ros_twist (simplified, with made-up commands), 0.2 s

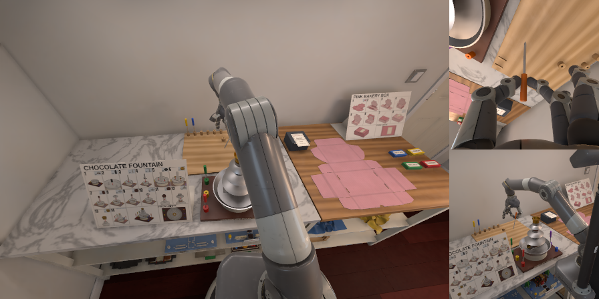R 717 150 219, 6 -19 -98, 78 62 -8, 8, tips 0 -17 176, 30 96 176, 0 14 178, -30 95 176. Base. Camera 21 160 782, 70 3 -71, 4 -100 0

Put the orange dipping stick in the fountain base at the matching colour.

twist: {linear: {x: -0.093, y: -0.096, z: 0.001}, angular: {x: -0.42, y: 0.12, z: -0.98}}
gripper: {position: 0.000}
thumb: {thumb_x: 0.000, thumb_y: 0.000, thumb_z: 0.000}
index: {index_x: 0.000, index_y: 0.000, index_z: 0.000}
middle: {middle_x: 0.000, middle_y: 0.000, middle_z: 0.000}
ring: {ring_x: 0.000, ring_y: 0.000, ring_z: 0.000}
cmd_vel: {linear: {x: 0.000, y: 0.000}, angular: {z: 0.00}}
